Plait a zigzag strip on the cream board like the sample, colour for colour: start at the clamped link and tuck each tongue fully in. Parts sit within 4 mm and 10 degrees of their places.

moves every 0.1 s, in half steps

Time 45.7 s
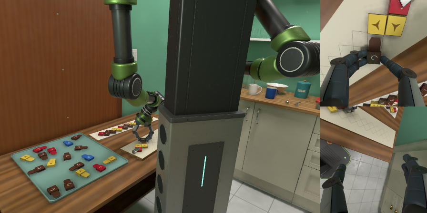C518 R555584495483583553526452584126t500425646i512574647m488574647e605512403 L484636511500600500401500484029t500523645i512477646m488478647e471546441

L505500471
L504500465
L504500463
L505500467
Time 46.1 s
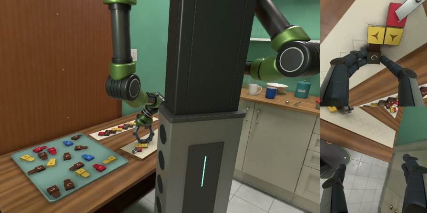C518 R555584495483583553526452584126t500425646i512574647m488574647e605512403 L485636507500600501401500484029t500523645i512477646m488478647e469546437

L503500474
L502500482
L501500490
hold
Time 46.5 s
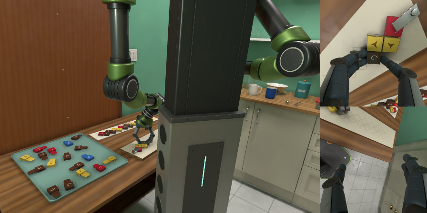C518 R555584495483583553526452584126t500425646i512574647m488574647e605512403 L485636503500600501401500484029t500523645i512477646m488478647e468546434

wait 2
L500500498
hold
L502500496
hold
L500500496
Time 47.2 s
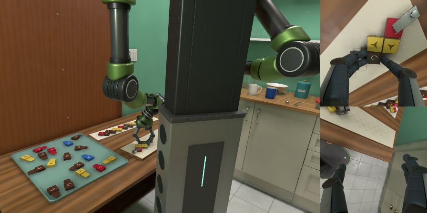C518 R555584495483583553526452584126t500425646i512574647m488574647e605512403 L486636502500600500401500484028t500523645i512477646m488478647e468546434

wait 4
Lt500496499i500503499m500504499
Lt500499500i500501500m500501500
Lt500501500i500499500m500499500
Lt500502500i500498500m500498500
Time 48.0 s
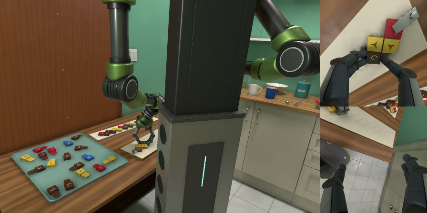C518 R555584495483583553526452584126t500425646i512574647m488574647e605512403 L486636502500600500401500484030t500524645i512477647m488478647e468546434

Lt500503500i500496500m500496500
Lt500503500m500496500
Lt500503500
Lm500497500
L500498500
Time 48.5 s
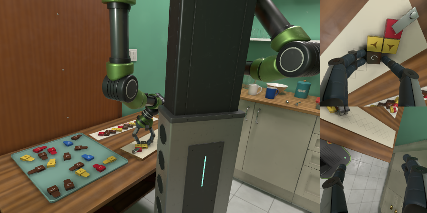C518 R555584495483583553526452584126t500425646i512574647m488574647e605512403 L485636502500600500401500484037t500528645i512474646m488473647e468546434

L500486500
L496472498500496500500
L476460486500486500500
L451456471500470500500
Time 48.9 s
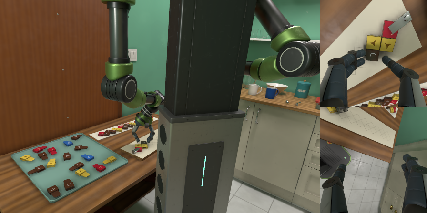C518 R555584495483583553526452584126t500425646i512574647m488574647e605512403 L484632501500600500402500480038t500528645i512473646m488472647e467546432

L415462452500450500500
L389470437500434500500
L378482430500426500500
L380490430500428500500
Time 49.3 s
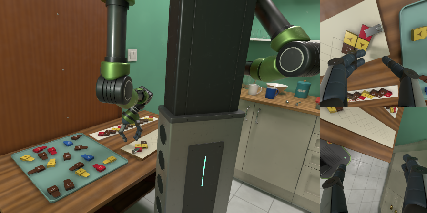C518 R555584495483583553526452584126t500425646i512574647m488574647e605512403 L467627491501600501415501447038t500528645i512473646m488472647e465545421

L387496435500432502500
L395498440498436502500
L402500444498440502500
L406500445498442502500
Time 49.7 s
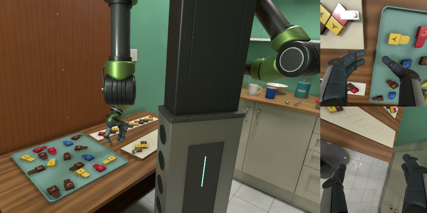C518 R555584495483583553526452584126t500425646i512574647m488574647e605512403 L449627481501600500440501420038t500528645i512473646m488472647e471544414

L406500447500444502500
L408500449500446502500
L408502449500446502500
L408502449498446502500
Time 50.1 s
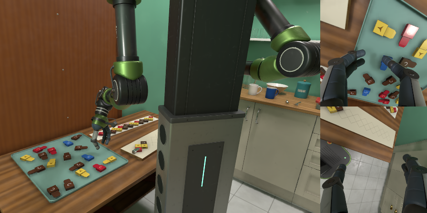C518 R555584495483583553526452584126t500425646i512574647m488574647e605512403 L434627472500600501467501406038t500528645i512473646m488472647e478544416

L406502449498444502500
L402500448498442500500
L398500444498440500500
L391500441498436500500
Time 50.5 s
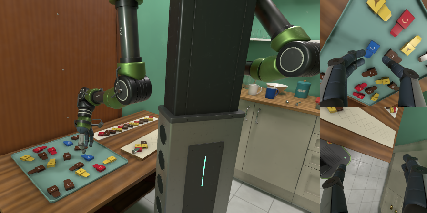C518 R555584495483583553526452584126t500425646i512574647m488574647e605512403 L419627463501600501500501400038t500528645i512473646m488472647e480545425

L383500436498432502500
L374500433498428502500
L368502427498422502500
L366504425498420500500
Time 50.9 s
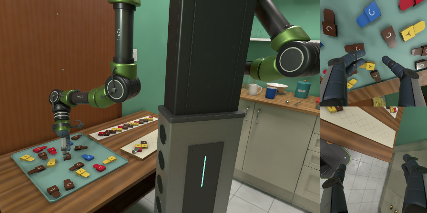C518 R555584495483583553526452584126t500425646i512574647m488574647e605512403 L399627452500600501541501409038t500528645i512473646m488472647e470546435

L372506429498424500500
L389506437498434500500
L417508452498450500500
L444510468498466502500
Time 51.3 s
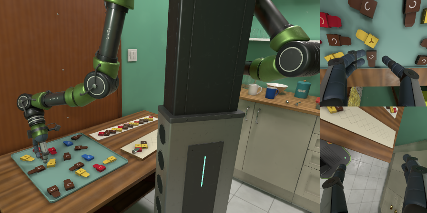C518 R554584495483583553526452584126t500425646i512574647m488574647e605512403 L381629442501600500570500429038t500528645i512473646m488472647e450544440

L470506481
hold
L498500498500498500500
hold
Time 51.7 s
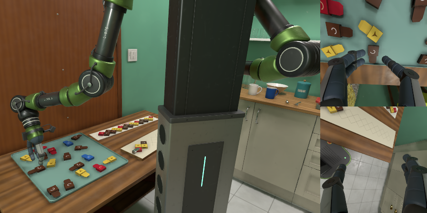C518 R555584495483583553526452584126t500425646i512574647m488574647e605512403 L378629441500600500574500433038t500528645i512473646m488472647e445543440

hold
hold
L502520502500498500500
L502538504
L502550504
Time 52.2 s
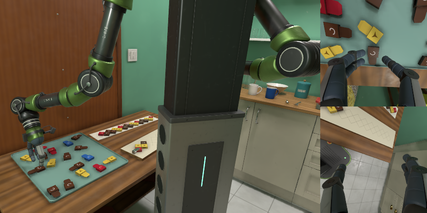C518 R555584495483583553526452584126t500425646i512574647m488574647e605512403 L378631441500600500574500433038t500528645i512473646m488472647e444543440

L502546502500498502500
L500534500t500496499i500503499m500503499
L502524500t500500501i500500501m500501500
Lt500497500i500502500m500503500
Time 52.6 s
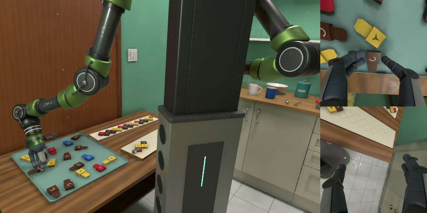C518 R555584495483583553526452584126t500425646i512574647m488574647e605512403 L379639441500600500575500434035t500526645i512474646m488474646e440542441

Lt500501500i500499500m500500501
hold
Lt500495500i500505500m500505500
Lt500496500i500504500
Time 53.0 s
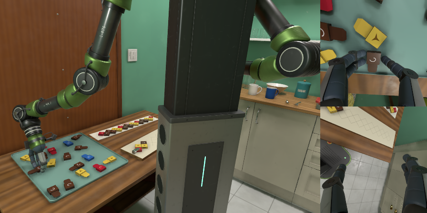C518 R555584495483583553526452584126t500425646i512574647m488574647e605512403 L379639441499600500575500434032t500525645i512476646m488476647e440542441

L502502500t500496500i500504500m500505500
Lt500499500i500501500m500501500
Lt500496499i500502499m500503499
Lt500495499i500503499
Lt500494499i500504499m500504499
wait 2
L500486500
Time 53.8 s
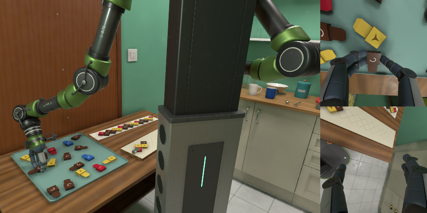C518 R555584495483583553526452584126t500425646i512574647m488574647e605512403 L379639441500600500575500434029t500523645i512477646m488478647e440542441

L502472502
L509456509500502502500
L522450520500504504500
L546448541501508512500
